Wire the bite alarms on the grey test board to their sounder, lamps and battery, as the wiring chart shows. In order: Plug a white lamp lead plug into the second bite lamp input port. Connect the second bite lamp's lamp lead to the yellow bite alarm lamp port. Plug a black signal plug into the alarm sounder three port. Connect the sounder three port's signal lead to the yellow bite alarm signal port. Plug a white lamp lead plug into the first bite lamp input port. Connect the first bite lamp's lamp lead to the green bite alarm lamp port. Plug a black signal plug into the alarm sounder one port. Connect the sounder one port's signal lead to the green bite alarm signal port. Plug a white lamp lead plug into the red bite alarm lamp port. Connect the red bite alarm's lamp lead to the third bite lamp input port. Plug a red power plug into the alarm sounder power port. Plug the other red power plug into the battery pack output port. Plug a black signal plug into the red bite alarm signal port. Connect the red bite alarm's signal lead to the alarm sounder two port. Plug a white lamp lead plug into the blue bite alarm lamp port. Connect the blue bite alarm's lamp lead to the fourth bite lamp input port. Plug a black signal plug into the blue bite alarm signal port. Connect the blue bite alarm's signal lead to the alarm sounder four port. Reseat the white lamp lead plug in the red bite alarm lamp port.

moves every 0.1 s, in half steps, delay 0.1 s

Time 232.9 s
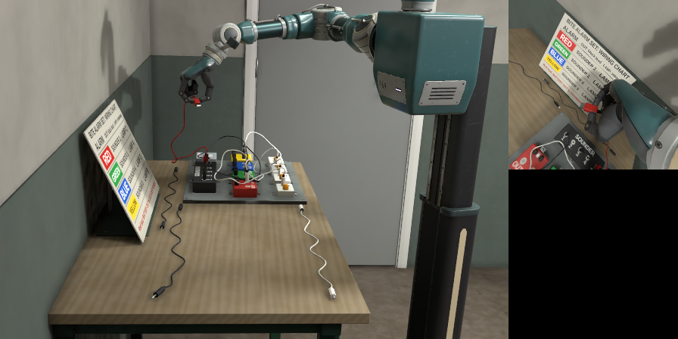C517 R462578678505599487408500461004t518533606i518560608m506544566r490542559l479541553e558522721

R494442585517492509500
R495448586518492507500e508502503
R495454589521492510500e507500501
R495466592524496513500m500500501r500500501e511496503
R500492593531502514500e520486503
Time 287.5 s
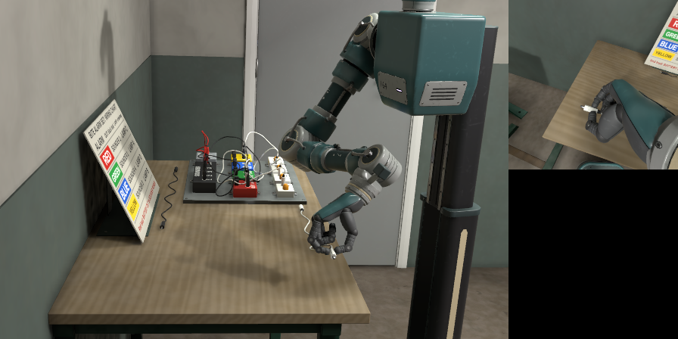C517 R544629535499592460400500501001t518535606i519557608m507544566r490541559l478541553e535598628

R480458593511518500500t500505498m500501498r500501498l500501498e487496547
R478466595510520499500i500495497r500501498e488496554
R477472588507518499500i501495497m500500498e522516562
R477476579507518499500t501506498i501494497e587548571
R470478580508520500500e623556567
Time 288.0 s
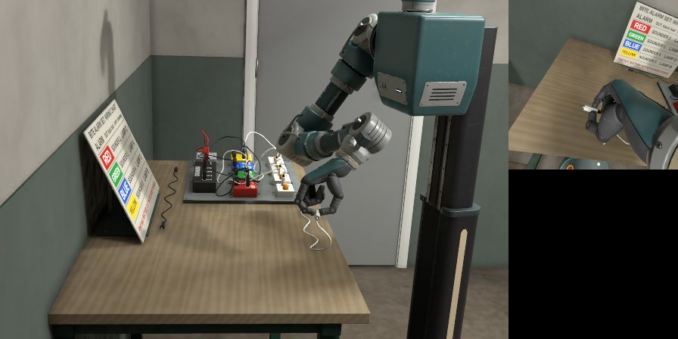C517 R538618560495595468402501517001t518535606i519557607m507545563r490543556l478542552e534598641

R459480586510522499500e617542556
R445482586510522499500e590526543
R432484582511522500500e564514530
R428486578511520500500e538506521
R428488575510518499500e515500521
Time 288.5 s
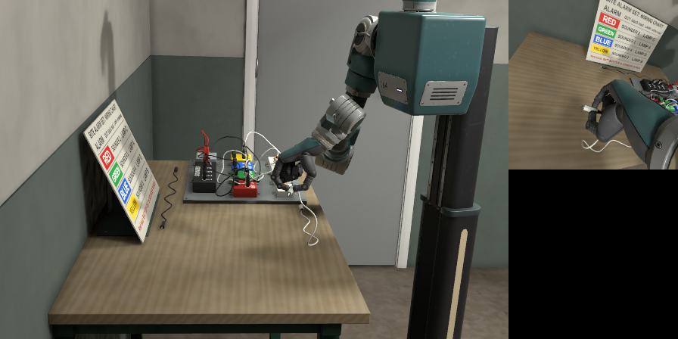C517 R522612585492597479407501537000t518535606i519557608m507545563r490543556l478542552e562608655

R430488578510516499500e513498521
R433490583510514499500e528502514
R442494586508512497500e527502518
R449496590508510497500e508494537
R456498595510510499500e498484555
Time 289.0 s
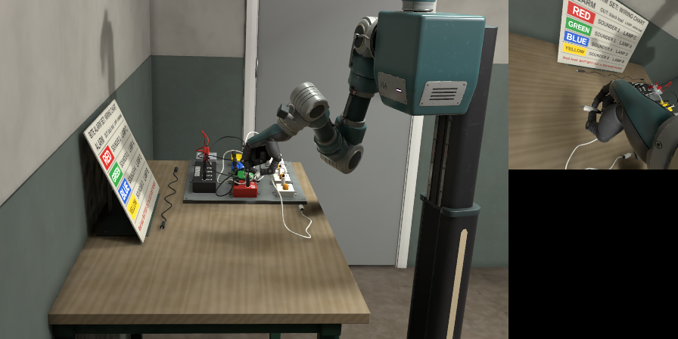C517 R506610606494599486412501547000t518535606i519557608m507545563r490543556l478542552e566608659

R463498599511508497500
R473500600511506494500
R484500600511506494500
R494500602513506493500
R502500602517506492500e521466569
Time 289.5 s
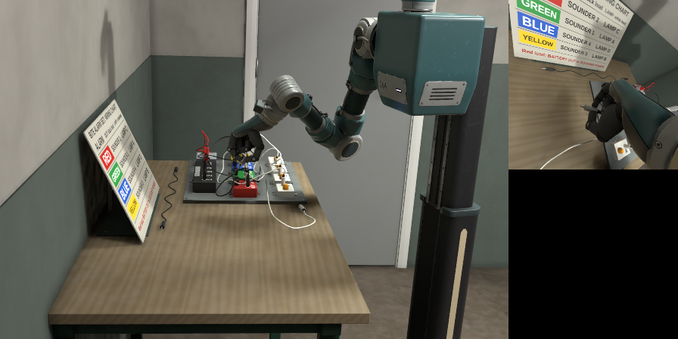C517 R498610634498600496415501553000t518535606i519557608m507545563r490543556l478542552e568603675

R511502602518506490500e522458574
R517502602520506489500e524450575
R522502599521506487500e528450568
R527502598523506486500e532452558
R527504598526506483500
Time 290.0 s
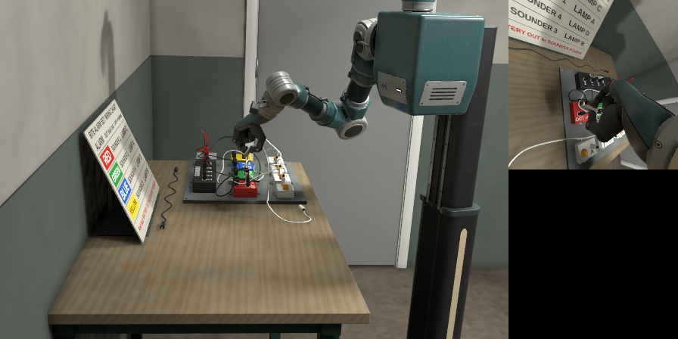C517 R502611663509599513418500557000t518535606i519557608m507545563r490543556l478542552e575591694

R527506598527506482500
R519506599530506479500
R511508599531506477500
R500510599531504477500e491454534
R491510599531504475500e479454532
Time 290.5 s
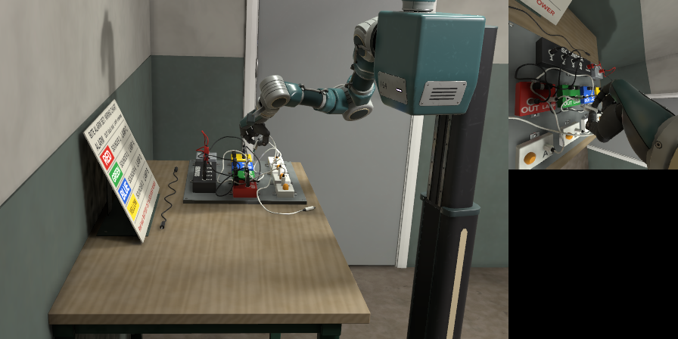C517 R507613695531587539421500562000t518535606i519557608m507545563r490543556l478542552e580577707

R483512599531506475500e469460525
R477514599533506476500e462466518
R474518599533506476500e462484507
R473524595533506473500e458498497
R477534579527506476500
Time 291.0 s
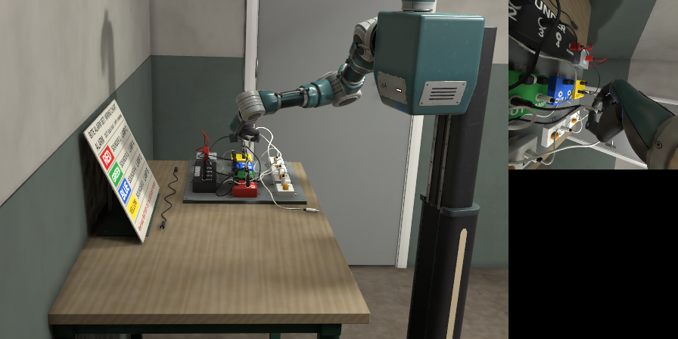C517 R502617724553561559426501567000t518535606i519557608m507545563r490543556l478542552e569571711

R484546555518506485500
R493552530511504492500
R497544511507502496500
R501530501
Rt501505498i501495498l500500499
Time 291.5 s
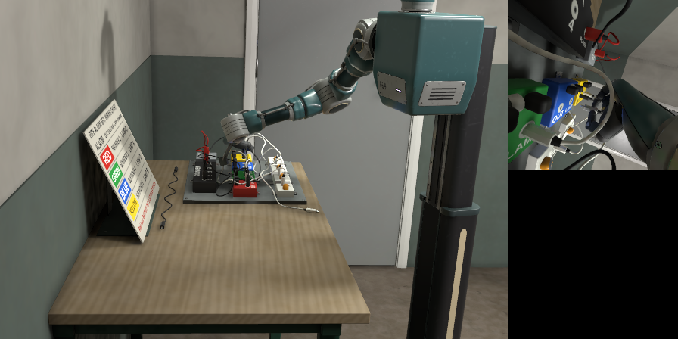C517 R500627733561549562429500570000t518535606i519557608m507545563r490543556l478542552e564576706

Rt500503499i500497499
Rt500502499m500500502r500500501l501500501
Rr500499502l501499502
Rm500500503
Rr500499502l501499502
